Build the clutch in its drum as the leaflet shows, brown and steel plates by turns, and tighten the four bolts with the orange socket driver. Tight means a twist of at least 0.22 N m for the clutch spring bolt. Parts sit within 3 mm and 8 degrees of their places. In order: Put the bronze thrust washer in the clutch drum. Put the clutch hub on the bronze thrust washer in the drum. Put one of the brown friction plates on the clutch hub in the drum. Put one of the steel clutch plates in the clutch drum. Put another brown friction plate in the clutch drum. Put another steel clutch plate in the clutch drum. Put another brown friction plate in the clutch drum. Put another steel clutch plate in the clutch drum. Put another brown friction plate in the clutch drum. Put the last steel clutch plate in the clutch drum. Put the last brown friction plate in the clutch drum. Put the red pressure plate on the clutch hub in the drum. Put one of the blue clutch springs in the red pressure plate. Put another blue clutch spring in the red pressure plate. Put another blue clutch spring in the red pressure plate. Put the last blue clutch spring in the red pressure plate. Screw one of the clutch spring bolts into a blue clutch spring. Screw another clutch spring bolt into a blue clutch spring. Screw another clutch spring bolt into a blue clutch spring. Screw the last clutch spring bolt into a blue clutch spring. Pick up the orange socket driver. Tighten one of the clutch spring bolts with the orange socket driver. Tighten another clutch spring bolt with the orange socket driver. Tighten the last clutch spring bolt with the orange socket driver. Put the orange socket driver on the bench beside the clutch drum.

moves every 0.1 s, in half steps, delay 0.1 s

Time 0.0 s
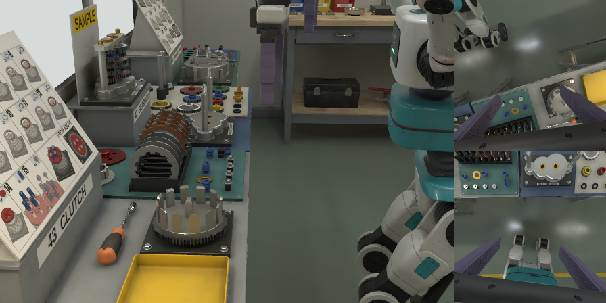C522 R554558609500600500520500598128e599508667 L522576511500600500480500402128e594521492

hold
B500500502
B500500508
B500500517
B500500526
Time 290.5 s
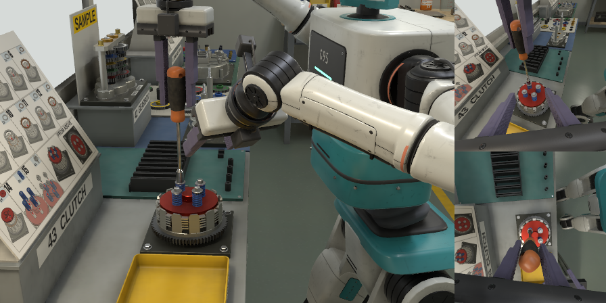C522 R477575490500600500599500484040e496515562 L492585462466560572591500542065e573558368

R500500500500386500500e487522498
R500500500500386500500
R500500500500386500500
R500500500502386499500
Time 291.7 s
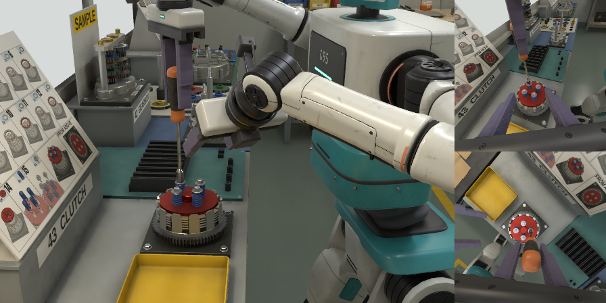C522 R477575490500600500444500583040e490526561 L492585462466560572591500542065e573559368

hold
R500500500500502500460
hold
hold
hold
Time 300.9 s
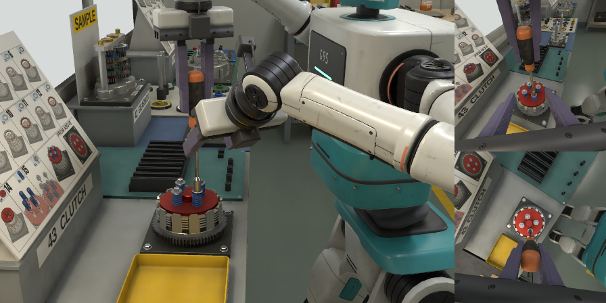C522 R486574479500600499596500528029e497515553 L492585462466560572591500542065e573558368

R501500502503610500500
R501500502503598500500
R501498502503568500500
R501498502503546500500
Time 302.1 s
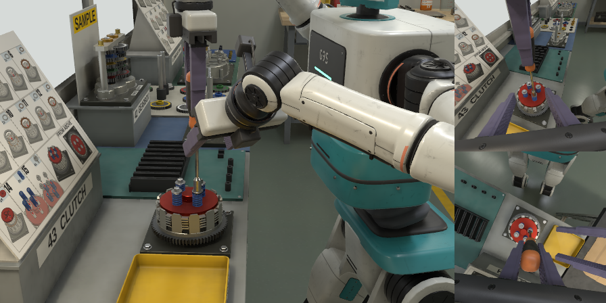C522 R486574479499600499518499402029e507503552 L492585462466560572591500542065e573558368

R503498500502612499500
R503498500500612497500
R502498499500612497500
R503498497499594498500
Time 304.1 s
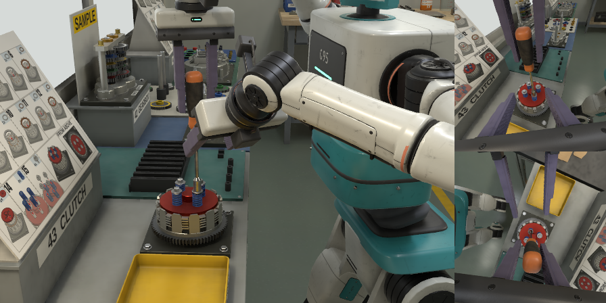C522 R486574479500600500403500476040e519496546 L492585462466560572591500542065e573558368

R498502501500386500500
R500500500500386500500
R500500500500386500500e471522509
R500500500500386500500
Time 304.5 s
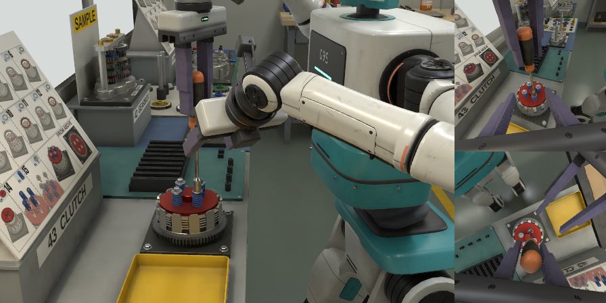C522 R486574479500600500451500413040e510501550 L492585462466560572591500542065e573558368

R500500500500386500500
R500500500500386500500
R500500500500386500500
R500500500500402500500
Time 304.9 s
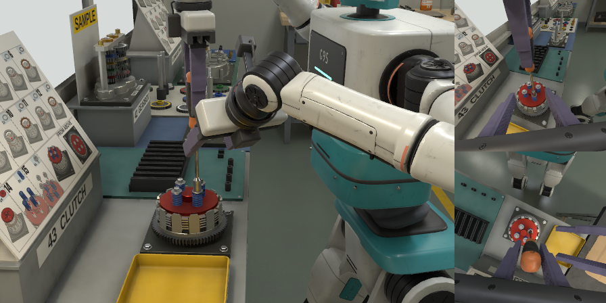C522 R486574479500600500535500407040e504507552 L492585462466560572591500542065e573558368

R500500500500432500500
R500502500500454500500e496506501
R500502500500462500500
R502500499500462500500
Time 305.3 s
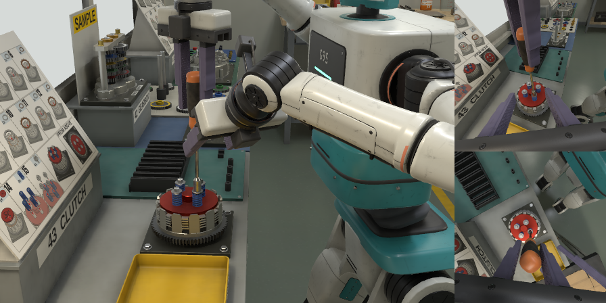C522 R486574479500600500581500441040e501510552 L492585462466560572591500542065e573558368

R500500500500462500500
R500500500500448500500
R500500500500418500500
R500500500500396500500
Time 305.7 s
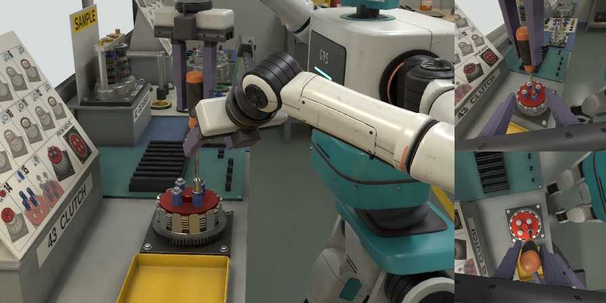C522 R486574479500600500596500471040e499513553 L492585462466560572591500542065e573558368

R500500500500388500500e484522500
R500500500500386500500
R500500500500386500500
R500500500500386500500
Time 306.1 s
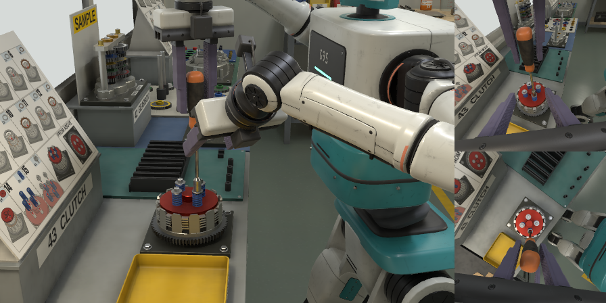C522 R486574479500600500586500551040e495518553 L492585462466560572591500542065e573558368

R500500500500386500500
R500500500500400500500e492516497
R500500500501430502500
R500500500503454500500
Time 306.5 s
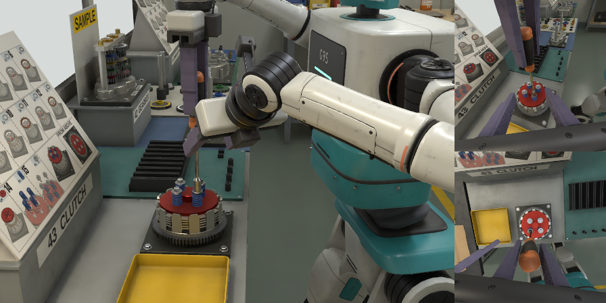C522 R486574479500600499520501598040e492523553 L492585462466560572591500542065e573558368

R500502500502462499500
R500500500500464500500
R500500500500464500500
R502500499500448500500e501498502
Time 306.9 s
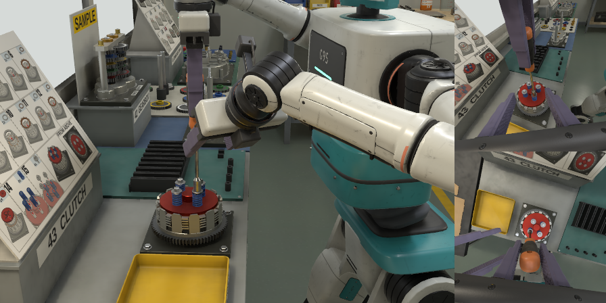C522 R486574479500600500488500599040e492525552 L492585462466560572591500542065e573558368

R502500499500416500500e504492502
R500500500500416500500
R498500501500456500500
R500500500500488500500
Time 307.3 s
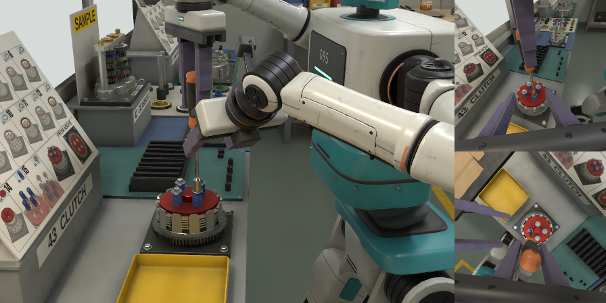C522 R486574479500600500440500580040e492525552 L492585462466560572591500542065e573558368

R500500500
hold
R500500500500500500460
hold
hold
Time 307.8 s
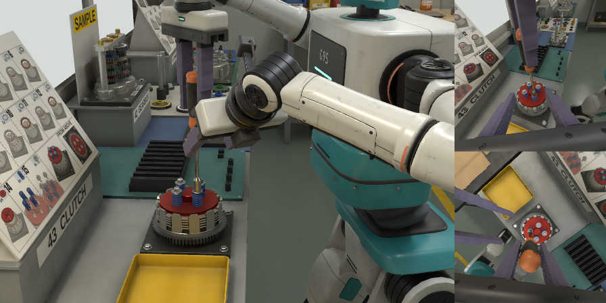C522 R486574479500600500435500576040e492525552 L492585462466560572591500542065e573558368

hold
hold
hold
R500500500500524500500
R500500500500570500500
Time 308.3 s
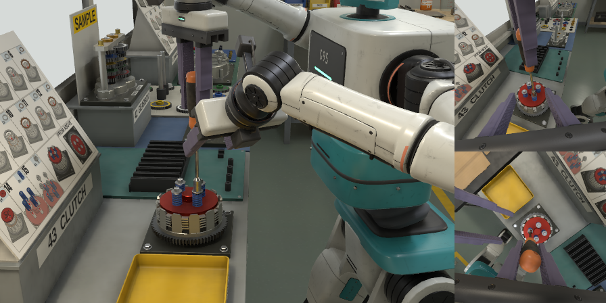C522 R486574479500600500435500576033e492525552 L492585462466560572591500542065e573558368

R500500500500604500500
R500500500500616500500e514472504
R500500500500618500500
R500500500500618500500
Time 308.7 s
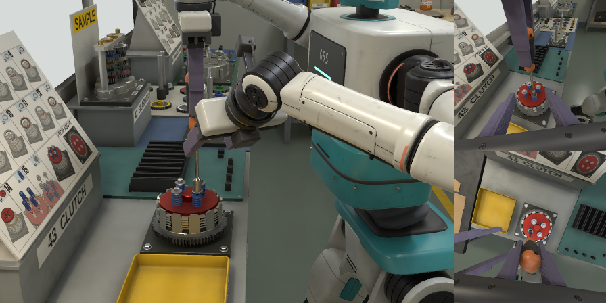C522 R486574479500600500499500600033e493521552 L492585462466560572591500542065e573558368

R500500500500618500500
R500500500500618500500e517472501
R501500502500616500500
R501500502500616500500
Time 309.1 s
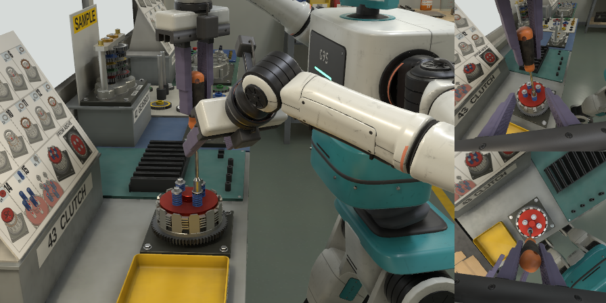C522 R486574479500600500578500563033e497516553 L492585462466560572591500542065e573558368

R500500500500618500500e523472496
R500500500502618499500
R500500500502618499500
R501500502500618500500e527470492
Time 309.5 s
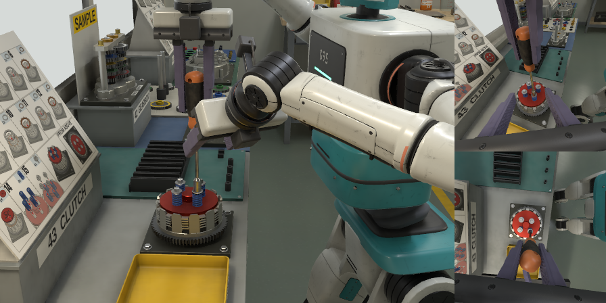C522 R485574479500600500598500479033e501510552 L492585462466560572591500542065e573559368

R501500502500616500500
R503500500500616500500
R502500499502618499500
R502500499502618499500e535472483
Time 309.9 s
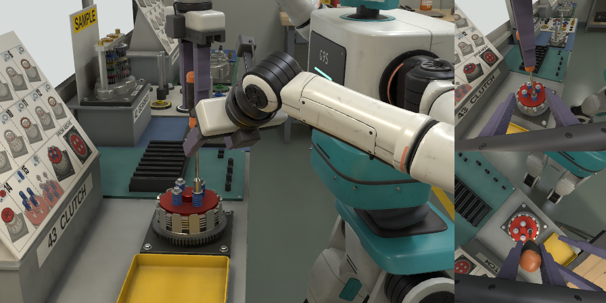C522 R486574479500600499545500410033e507504551 L492585462466560572591500542065e573559368

R500500500502618499500
R501500502500616500500
R501500502500616500500
R502500499500618500500
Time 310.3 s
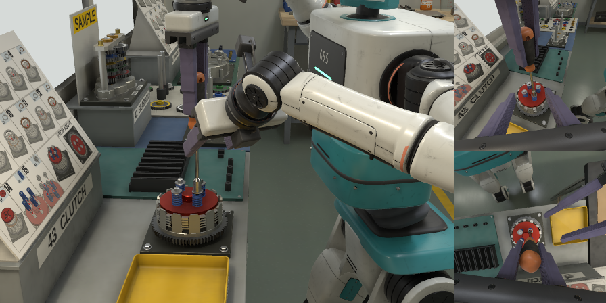C522 R486574479500600500458500409033e515498548 L492585462466560572591500542065e573559368

R502500499502606499500e512494490
R500500500502582499500e496502498
R498500501499558498500
R500500500499536498500
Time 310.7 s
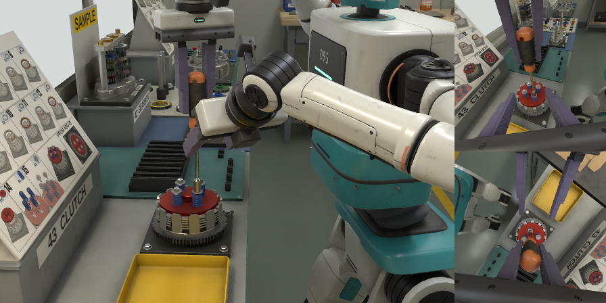C522 R486575479500600500406500465033e518496546 L492585462466560572591500542065e573558368

R502500499500518500510
R502500499500508500506
R500500500
hold
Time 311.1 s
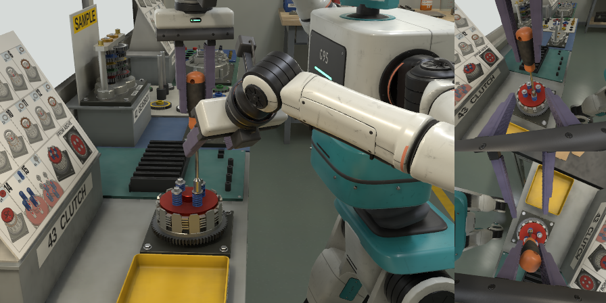C522 R486575479500600500401500483033e520495545 L492585462466560572591500542065e573558368

hold
hold
R500500500500478500500
R500500500500432500500
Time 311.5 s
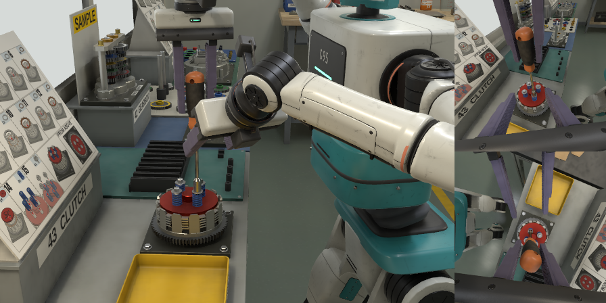C522 R486575479500600500401500483039e520495545 L492585462466560572591500542065e573558368

R498500501500398500500
R498500501500388500500
R500500500500386500500
R500500500500386500500
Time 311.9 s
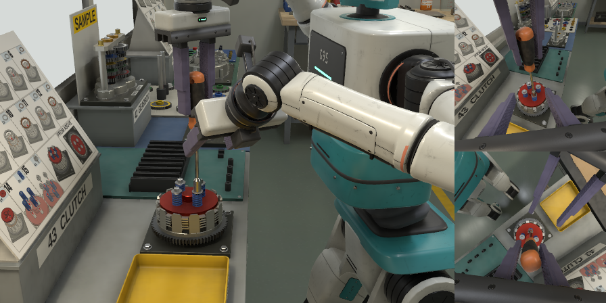C522 R486574479500600500433500426039e513499549 L492585462466560572591500542065e573558368

R500500500500386500500
R500502500500386500500
R500500500500386500500e477524507
R500500500500386500500
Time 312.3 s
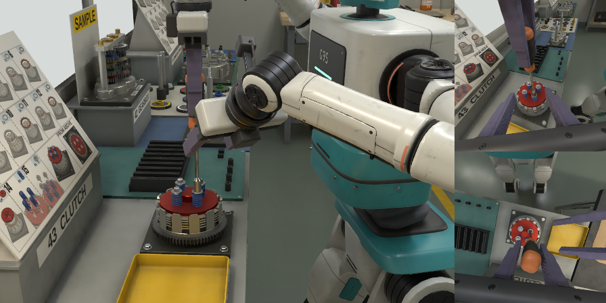C522 R486575479500600500514500401039e505506551 L492585462466560572591500542065e573558368

R500500500500386500500
R500500500500386500500
R500500500500386500500
R500502500500386500500e483522502
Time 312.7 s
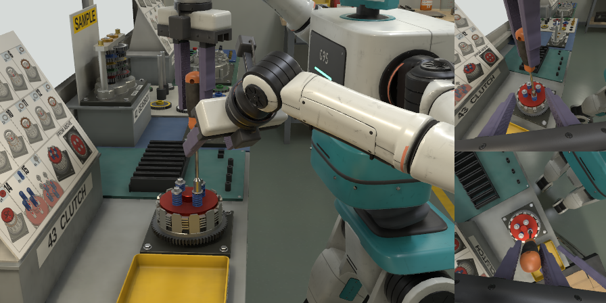C522 R486574479500600500585500447039e500511552 L492585462466560572591500542065e573559368

R500502500500386500500
R502500499500386500500
R502500499500386500500
R500500500500386500500
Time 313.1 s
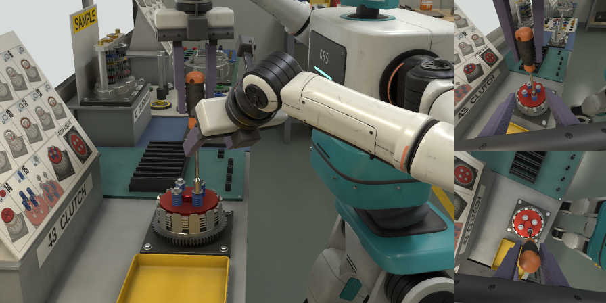C522 R486575479500600500595500531039e496517553 L492585462466560572591500542065e573558368

R500500500500386500500e489520499
R500500500500386500500
R500500500502386499500
R500500500502386499500
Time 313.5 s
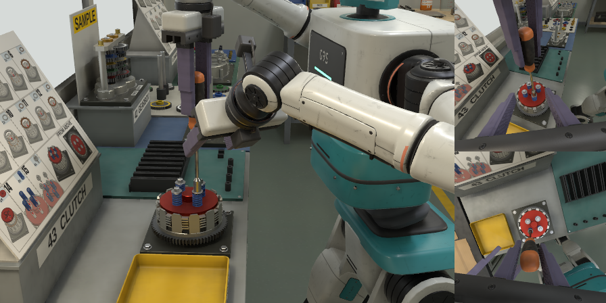C522 R486574479500600499537501593039e493522553 L492585462466560572591500542065e573558368

R500502500500386500500e496508498
R500502500500386500500e501496502
R501498502501408502500
R500500500500454500500
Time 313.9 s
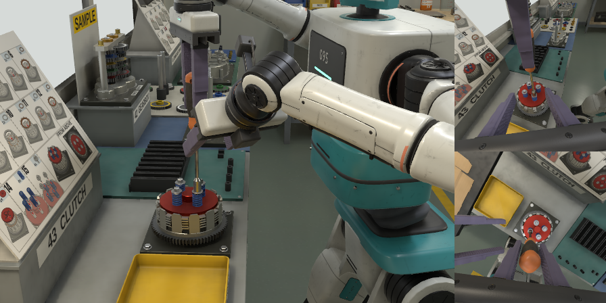C522 R486575479500600500453500588039e492525552 L492585462466560572591500542065e573558368

R500502500500488500500
hold
hold
R500498500500500500461
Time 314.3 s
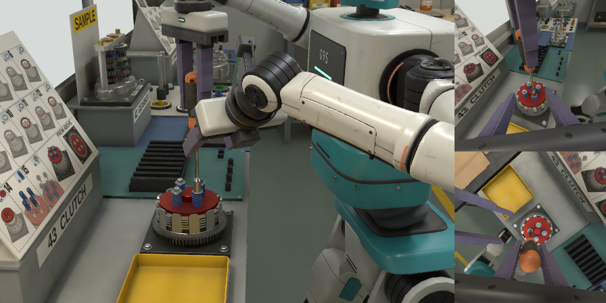C522 R486575479500600500436500576039e491525552 L492585462466560572591500542065e573558368

hold
hold
hold
hold
hold
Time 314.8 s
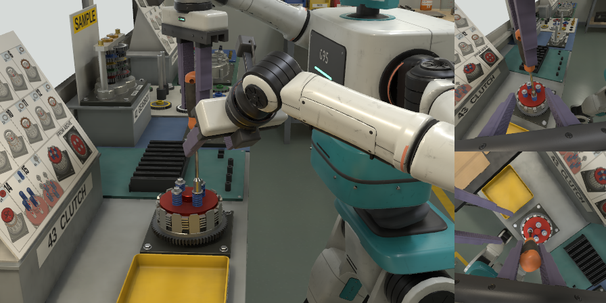C522 R486574479500600500436500576033e491525552 L492585462466560572591500542065e573558368

R500500500500524500500
R500500500500570500500
R500502500500604500500
R500500500500616500500e514474504
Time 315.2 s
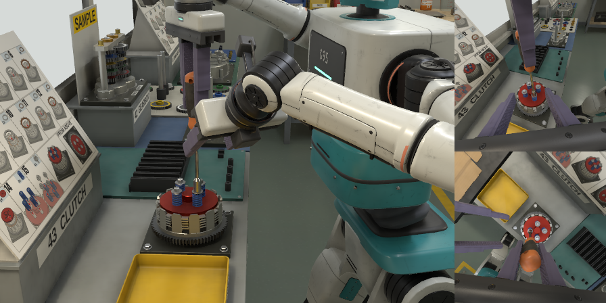C522 R486574479500600500456500590033e492524552 L492585462466560572591500542065e573558368

R500500500500618500500
R500500500500618500500
R500500500500618500500
R500500500500616500500e518470500
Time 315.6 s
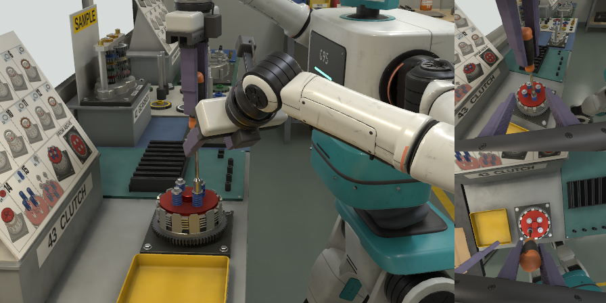C522 R486574479500600500542500591033e495519553 L492585462466560572591500542065e573559368

R500502500501616502500
R500502500501618502500
R498500501500618500500
R500500503500618500500e524470497
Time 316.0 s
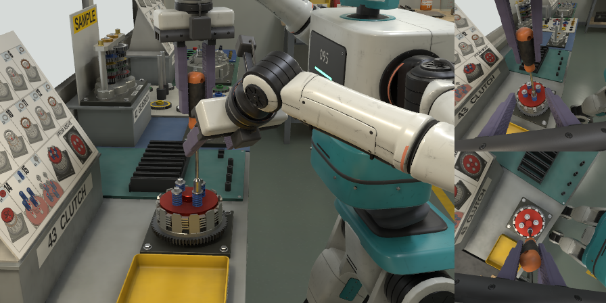C522 R486575479500600500597500524033e499513553 L492585462466560572591500542065e573558368

R501500502501618502500
R501502502503616500500
R500502500502616499500
R500502500502618499500e532470488
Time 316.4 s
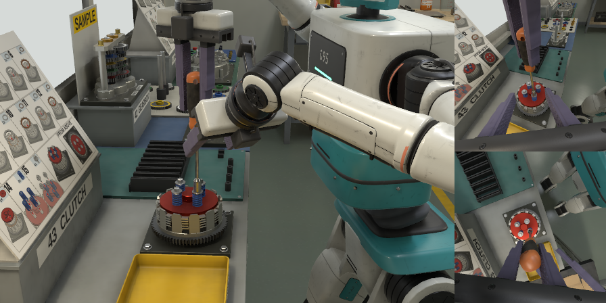C522 R486575479500600500579500439033e504507552 L492585462466560572591500542065e573559368

R501502502502618499500
R503500500502618499500
R503500500502616499500
R503500500502616499500e538476480
